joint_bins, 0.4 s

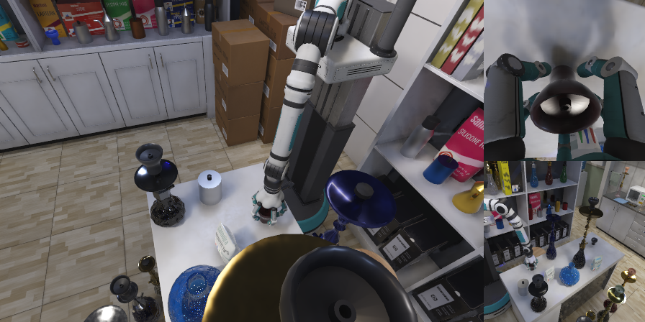R joints -47 81 82 6 11 -6, 420 400 43, 6 9 -99, 67 73 10, 67, tips 0 -42 144, 39 -12 144, 24 33 144, -24 33 145, -39 -12 145. Torso joints 950. Camera 733 839 929, -27 -61 -74, -94 35 5

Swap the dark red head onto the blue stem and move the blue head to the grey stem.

127 123 145 160 97 96 160 128 123 128 133 127 129 131 133 129 124 134 128 123 127 129 128
